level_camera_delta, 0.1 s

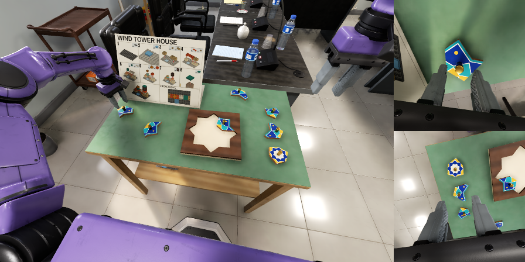R 318 243 307, 0 100 0, -98 0 17, 40. L -361 513 540, 0 100 0, -56 0 -83, 40. Base. Camera 574, 0 81 59, 100 0 0

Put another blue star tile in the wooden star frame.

R500500500 L500500500500501500500
